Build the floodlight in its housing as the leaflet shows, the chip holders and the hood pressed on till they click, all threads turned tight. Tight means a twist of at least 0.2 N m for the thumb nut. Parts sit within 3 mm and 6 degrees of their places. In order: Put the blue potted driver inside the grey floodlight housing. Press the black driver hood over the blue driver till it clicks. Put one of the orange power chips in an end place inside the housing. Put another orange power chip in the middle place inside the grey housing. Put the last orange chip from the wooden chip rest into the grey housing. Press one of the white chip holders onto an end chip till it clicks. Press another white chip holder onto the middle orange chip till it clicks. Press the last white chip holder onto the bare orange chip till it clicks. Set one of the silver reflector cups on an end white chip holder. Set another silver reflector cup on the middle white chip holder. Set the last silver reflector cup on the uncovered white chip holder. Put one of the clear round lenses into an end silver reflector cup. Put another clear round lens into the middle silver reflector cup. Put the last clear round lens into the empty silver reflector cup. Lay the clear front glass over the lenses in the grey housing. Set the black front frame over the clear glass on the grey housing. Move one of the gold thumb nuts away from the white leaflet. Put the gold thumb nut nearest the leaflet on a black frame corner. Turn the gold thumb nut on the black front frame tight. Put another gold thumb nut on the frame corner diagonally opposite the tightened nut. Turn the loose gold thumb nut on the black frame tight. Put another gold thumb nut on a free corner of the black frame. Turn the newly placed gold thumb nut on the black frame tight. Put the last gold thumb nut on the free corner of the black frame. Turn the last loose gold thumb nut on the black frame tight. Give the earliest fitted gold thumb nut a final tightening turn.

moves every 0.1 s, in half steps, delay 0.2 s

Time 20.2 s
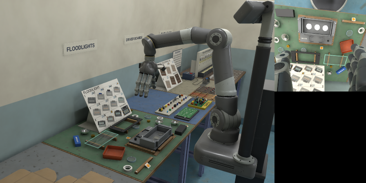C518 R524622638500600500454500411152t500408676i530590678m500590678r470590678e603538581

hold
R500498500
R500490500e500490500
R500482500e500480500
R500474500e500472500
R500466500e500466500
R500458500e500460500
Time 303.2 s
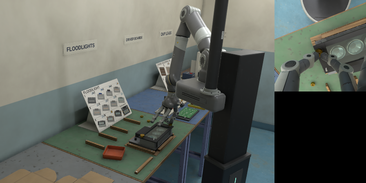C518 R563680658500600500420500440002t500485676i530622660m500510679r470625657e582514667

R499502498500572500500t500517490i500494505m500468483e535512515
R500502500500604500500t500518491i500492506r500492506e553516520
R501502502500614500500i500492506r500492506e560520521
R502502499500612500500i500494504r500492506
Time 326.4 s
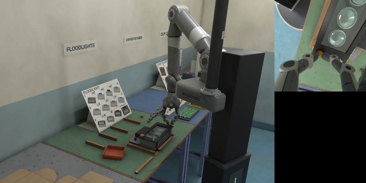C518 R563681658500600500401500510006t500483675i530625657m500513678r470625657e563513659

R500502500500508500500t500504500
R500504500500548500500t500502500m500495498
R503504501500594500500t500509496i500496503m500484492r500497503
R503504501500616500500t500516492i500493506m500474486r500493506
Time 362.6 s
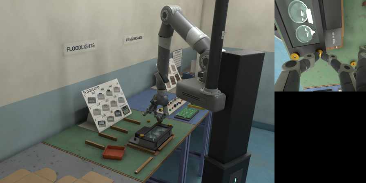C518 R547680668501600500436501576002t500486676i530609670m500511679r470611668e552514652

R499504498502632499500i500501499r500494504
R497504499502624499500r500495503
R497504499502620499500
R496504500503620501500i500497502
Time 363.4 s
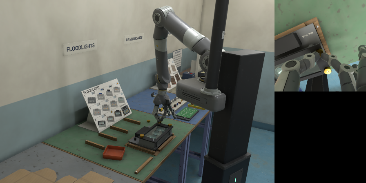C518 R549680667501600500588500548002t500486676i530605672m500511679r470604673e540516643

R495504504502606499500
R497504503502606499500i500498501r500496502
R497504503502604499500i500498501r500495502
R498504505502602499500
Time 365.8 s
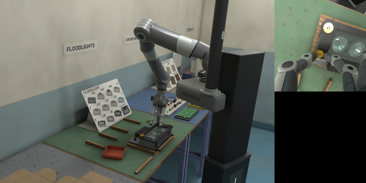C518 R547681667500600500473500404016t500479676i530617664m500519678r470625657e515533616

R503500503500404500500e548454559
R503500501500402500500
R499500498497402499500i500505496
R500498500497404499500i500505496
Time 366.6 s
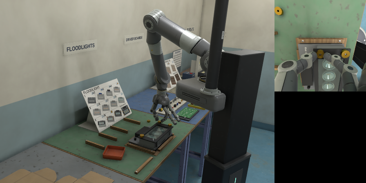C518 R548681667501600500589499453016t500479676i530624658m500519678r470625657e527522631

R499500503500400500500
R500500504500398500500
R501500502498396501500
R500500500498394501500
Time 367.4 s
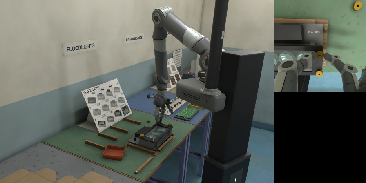C518 R547681668501600501544499590016t500479676i530625657m500519678r470625657e539516643

R497500499498384501500
R497500499498384501500t500505500m500494500
R500500500500384500500
R499500498500384500500t500505500m500494500
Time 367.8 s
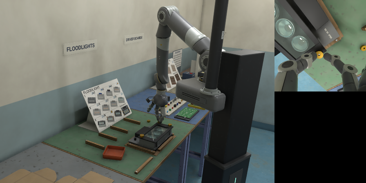C518 R547681668501600500457500590016t500479676i530625657m500519678r470625657e547515649

R499500498500386500500t500505500m500494500
R500502500498398501500t500505500m500494500
R500502500500438500500t500505500m500494499
Rt500501500m500497499
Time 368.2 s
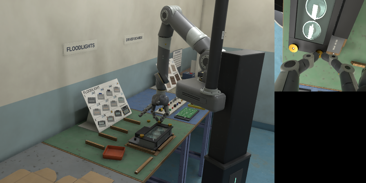C518 R547681667501600500403500524004t500485676i530625657m500512679r470625657e552514652

Rt500508496i500497503m500486493r500496503
R501504502500514500500t500514493i500493506m500477488r500493506
R501504502500558500500t500519491i500493506m500471484r500493506
R502502504500600500500t500519491i500492506r500492506
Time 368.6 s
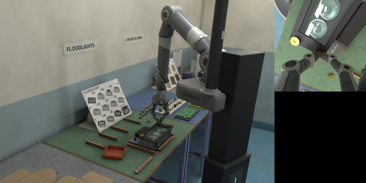C518 R547680667500600501400500507002t500485676i530624658m500510678r470623658e553514653

R503502501500618500500i500492506r500492506
R503504501500620500500i500492506r500492506e479504487
R502504499500620500500i500492505r500492505
R502504499502620499500i500492505r500492505
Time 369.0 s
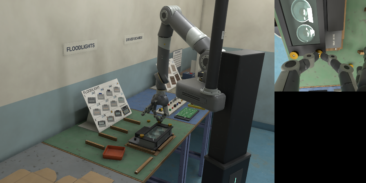C518 R547681668501600500429500570002t500485676i530614666m500510678r470614666e551514652

R501504497502620499500i500492505r500492505
R501504497500620500500i500492505r500492505
R498504496500620500500i500493504r500492505
R498504496502620499500
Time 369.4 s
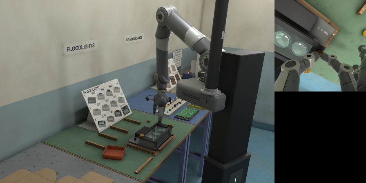C518 R548681668501600500511500599002t500485676i530605672m500510678r470605671e545515647

R497504497502616499500
R497504497500612500500i500498501r500499500
R495504498501608502500
R495504498503606501500
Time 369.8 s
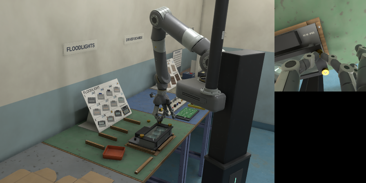C518 R549681668501600500583499556002t500485676i530599675m500511679r470598676e536517640

R493504499502604499500i500498500r500498500
R494504501500602500500
R494504501501600502500i500498500r500497501
R494504501501602502500i500498501
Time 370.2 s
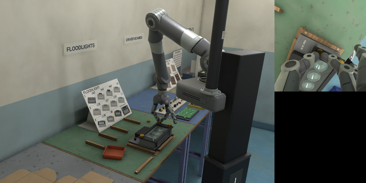C518 R549681667501600500598499481002t500486676i530597675m500511679r470597675e530520634

R495504502500602500500e477516478
R495504502502600499500e472522471
R495504502503600501500e471522469
R495504504503602501500t500517492i500502499m500473485r500502499e464534459
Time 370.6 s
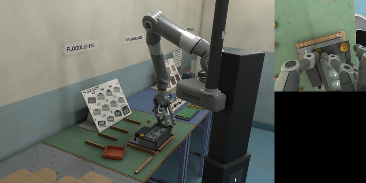C518 R548681666501600499559499419002t500486676i530595676m500511679r470595676e526522630

R495504504502604499500t500509496i500513493m500485492r500513493e441560428
R495504504502594499500t500498499i500521487m500501498r500520488e436580415
R497504503503556501500t500494500i500526483m500508500r500525484e459558444
R499502503503520501500t500493500m500508500r500519487
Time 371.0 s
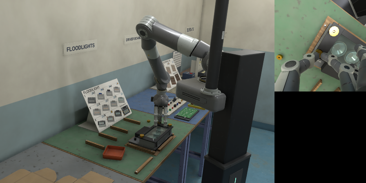C518 R547681666501600499488499401002t500486676i530601673m500511678r470601673e517530619

R500502504t500492501i500512491m500508501r500513491
Rt500493501m500503500
R498500501500490500500t500498500e507492510
R502500499500454500500t500501500e533454549
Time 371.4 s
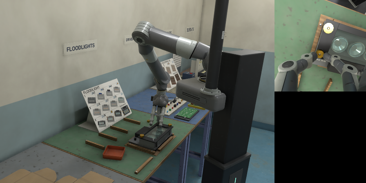C518 R547681667501600500472500404016t500479676i530624658m500519678r470624657e512537612

R504500500498418501500e563424588
R502498504498402501500r500502498e566432584
R499498503500400500500
R499498498500402500500
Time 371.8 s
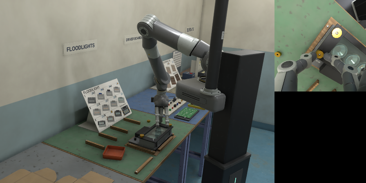C518 R548681667501600500515500401017t500479676i530625657m500519678r470623659e519528622

R501500497498404501500
R503500503498404501500
R502500504500404500500
R501500502500402500500
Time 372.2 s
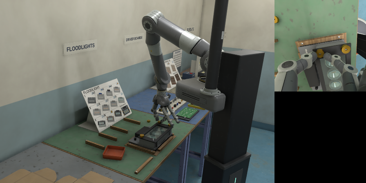C518 R548681667500600500578500438016t500479676i530625657m500519678r470623659e526523630

R500500500499402498500e524488524
R501500502500400500500
R502500504498398501500
R501500502497396499500
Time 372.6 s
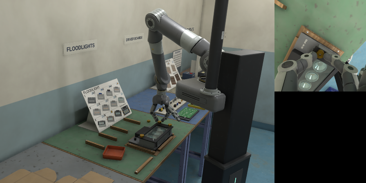C518 R548681667501600501600499509016t500479676i530625657m500519678r470623659e530520634

R498500501500394500500
R498500501498392501500
R501500502498390501500e533490529
R498500501500388500500
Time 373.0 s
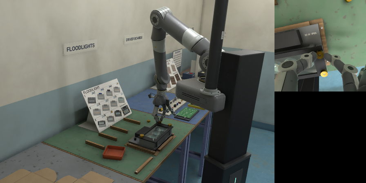C518 R548681668501600500563499578016t500479676i530625657m500519678r470623659e537517641

R497500499500386500500
R500500500497384499500
R500500500497384499500t500504500m500496500r500502498
R497500497500384500500t500505500m500495500
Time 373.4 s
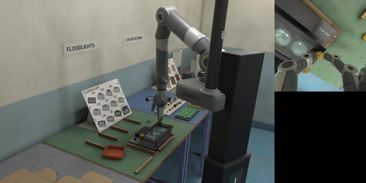C518 R547681668501600500480500598016t500479676i530625657m500519678r470623659e545515648

R497500499500384500500
R500500500498384501500t500505500m500495500
R499502498498394501500t500505500m500495500
R500502500500434500500m500495500
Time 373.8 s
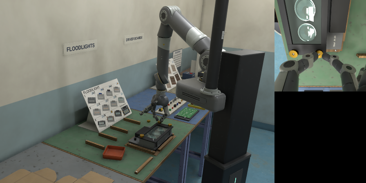C518 R547681667501600500411501545008t500483676i530625657m500515678r470622659e550514651

Rt500504500m500495500
Rt500501500m500498499
R501504502500510500500t500508497i500497502m500488495r500501499
R501504502500550500500t500514493i500494506m500478488r500497502
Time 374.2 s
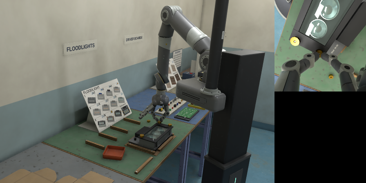C518 R547681667501600500400501506003t500485676i530625657m500512679r470622660e552514653

R502504504500594500500t500519490i500493506m500472484r500493505
R501504502502614499500i500492506r500492506
R501504502502616499500t500519491i500492506r500494504
R503504501500616500500i500492506r500498501e481504487
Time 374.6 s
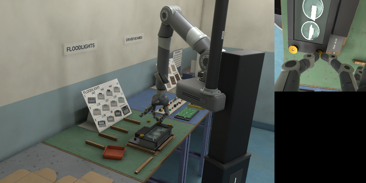C518 R547681668501600500413501549002t500485676i530619662m500511678r470614666e551514652

R502504499501618502500i500492505r500501500
R502504499502618499500i500492505r500503498
R500504500502618499500i500492505r500503498e452510467
R499504498502616499500i500492505
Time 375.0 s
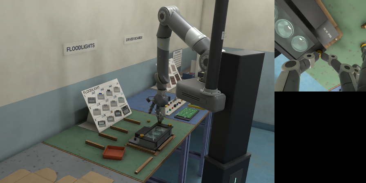C518 R548681668500600500481500598002t500486676i530609669m500511678r470606671e548515650

R499504498502616499500i500492505r500498501
R497504499502614499500
R497504499502612499500
R497504499503610501500r500497502
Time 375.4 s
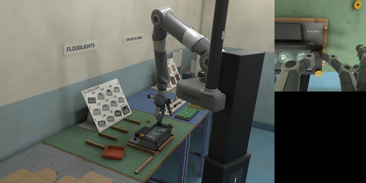C518 R548681668501600500562500578002t500486676i530600674m500511678r470607671e538517642

R497504499503608501500
R496504500500606500500
R496504500500604500500
R496504500502602499500r500500499
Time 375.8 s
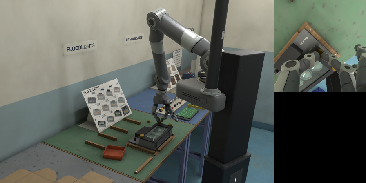C518 R548681667501600500600499509002t500486676i530598675m500511678r470604673e532519636

R496504502502602499500
R496504502503602501500
R495504502503602501500r500495502
R495504502500602500500i500500499r500494503
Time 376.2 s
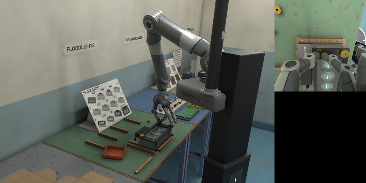C518 R548681666501600500579499439002t500486676i530598675m500512678r470603672e527522631

R495504504500602500500t500514493i500505497m500477488r500499500e480518480
R495504504503602501500t500504497i500514491m500491495r500514492e474524470
R497504503503580501500t500495500i500521486m500504499r500517490
R497504503501540502500t500493500i500520486m500507500r500516489
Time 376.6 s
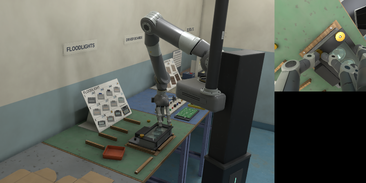C518 R548681666501600499516499401002t500486676i530600674m500512678r470600674e524524627

Rt500492501i500514490m500508501r500514489
Rt500491502i500508494m500506501
Rt500492502i500504497m500502500
R500500500500480500500t500494501
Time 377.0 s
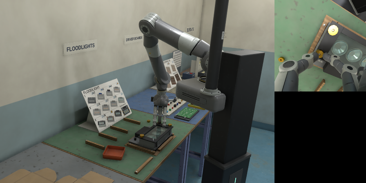C518 R547681667500600500489500401013t500482675i530622659m500518678r470620661e521526625

R503500501500440500500t500497501
R503498501500414500500t500501500r500501499
R501498502500406500500t500503499
R501500502500404500500
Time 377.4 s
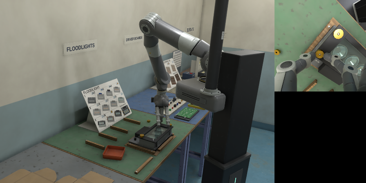C518 R548682667500600500519500402020t500476676i530625657m500519678r470624658e522526626

R500500500500404500500e506496508
R501500502500406500500t500502500
R501500502500404500500
R501500502500402500500
